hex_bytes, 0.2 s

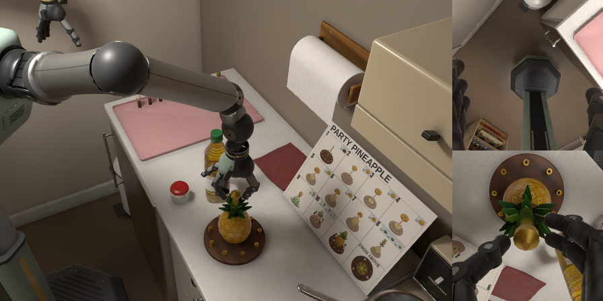R 30 899 804, 0 100 1, -94 0 33, 37, tips 0 -28 145, 23 26 146, 0 27 146, -23 102 129. L -613 805 1474, 0 100 0, 94 0 -33, 126, tips 0 76 145, 23 -74 147, 0 -74 147, -23 -74 147. Base. Camera 1113, 0 68 73, 100 0 0

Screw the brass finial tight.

80981F7F87FF7FF2DCB43800800800800800800800800800800800800800800800800800800000800800800800800800800800800800800800800800800
